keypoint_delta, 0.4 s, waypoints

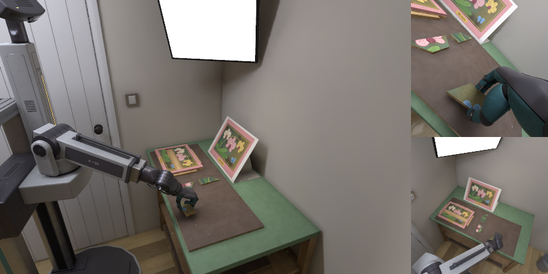R -89 813 943, 0 100 0, 86 0 52, 44, tips 15 14 122, 24 73 123, 6 73 123, -8 29 71, -16 31 61. Base. Camera 868, 0 42 91, 100 0 0

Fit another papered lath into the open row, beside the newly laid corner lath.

R507480575511500511488499493t501518497i499490499m500491498r500499495l500500497 B500500500
